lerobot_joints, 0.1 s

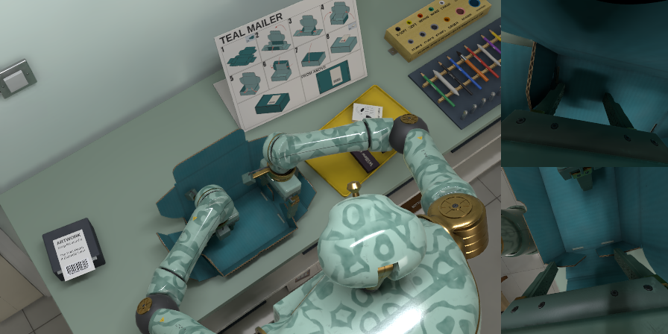R joints 65 30 -79 100 103 -105 11, 419 -103 87, -8 8 -99, 100 -1 -8, 105. L joints 54 18 -73 85 82 -105 94, 450 69 15, 4 0 -100, -2 -100 0, 72. Torso joints 384. Base. Camera -100 333 1570, 38 -26 -89, -57 -82 -1
{"right_j1.pos": 65.0, "right_j2.pos": 30.3, "right_j3.pos": -78.8, "right_j4.pos": 99.6, "right_j5.pos": 103.2, "right_j6.pos": -105.2, "right_j7.pos": 10.6, "right_grip.pos": 96, "left_j1.pos": 53.9, "left_j2.pos": 18.0, "left_j3.pos": -73.3, "left_j4.pos": 85.0, "left_j5.pos": 82.5, "left_j6.pos": -105.2, "left_j7.pos": 93.8, "left_grip.pos": 65, "t1.pos": 383.6, "forward.pos": 0.0, "left.pos": 0.0, "turn_left.pos": 0.0}

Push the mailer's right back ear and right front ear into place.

{"right_j1.pos": 64.3, "right_j2.pos": 29.2, "right_j3.pos": -78.7, "right_j4.pos": 96.3, "right_j5.pos": 103.1, "right_j6.pos": -104.8, "right_j7.pos": 8.3, "right_grip.pos": 84, "left_j1.pos": 53.0, "left_j2.pos": 17.8, "left_j3.pos": -73.4, "left_j4.pos": 83.5, "left_j5.pos": 81.2, "left_j6.pos": -103.5, "left_j7.pos": 92.3, "left_grip.pos": 65, "t1.pos": 382.4, "forward.pos": 0.0, "left.pos": 0.1, "turn_left.pos": 0.0}
